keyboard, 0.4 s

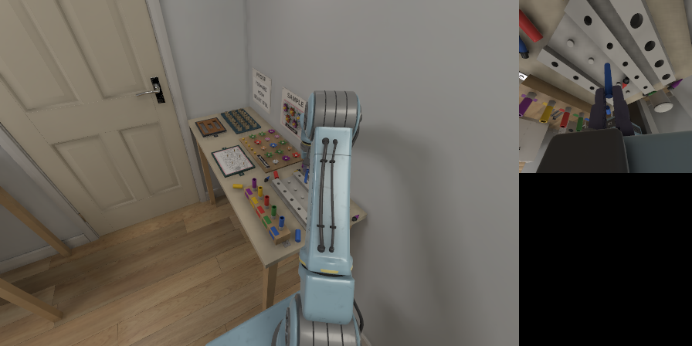R 186 564 661, 0 99 -13, 100 0 -6, 10. Camera 664, 0 66 75, 100 0 0

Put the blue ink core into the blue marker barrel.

> a41 r31 s74 x3
